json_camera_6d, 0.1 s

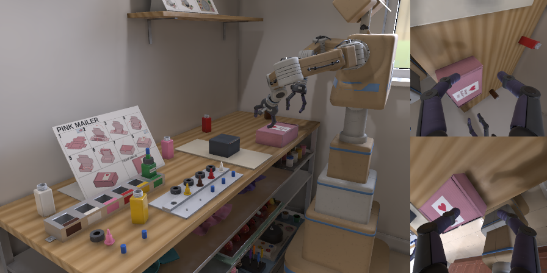R 519 -159 1849, -21 96 16, 93 15 33, 69, tips 0 -43 146, 0 43 147. L 289 -80 1602, -15 54 83, -70 -65 30, 69, tips 0 43 146, 0 -42 146. Base. Camera 578, -1 -95 -31
{"right": {"position": [0.519, -0.159, 1.849], "rotation": [-0.290, -0.221, 0.931, 0.933, 0.152, 0.326], "gripper": 0.069, "thumb": [0.000, -0.043, 0.146], "index": [0.000, 0.043, 0.147]}, "left": {"position": [0.289, -0.080, 1.602], "rotation": [-0.698, 0.533, -0.479, -0.700, -0.648, 0.300], "gripper": 0.069, "thumb": [0.000, 0.043, 0.146], "index": [0.000, -0.042, 0.146]}, "base": [0.000, 0.000, 0.000]}

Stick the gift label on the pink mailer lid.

{"right": {"position": [0.523, -0.166, 1.852], "rotation": [-0.284, -0.186, 0.940, 0.939, 0.145, 0.313], "gripper": 0.069, "thumb": [0.000, -0.043, 0.146], "index": [0.000, 0.043, 0.147]}, "left": {"position": [0.289, -0.080, 1.602], "rotation": [-0.698, 0.533, -0.478, -0.700, -0.648, 0.298], "gripper": 0.069, "thumb": [0.000, 0.043, 0.146], "index": [0.000, -0.043, 0.146]}, "base": [0.000, 0.000, 0.000]}
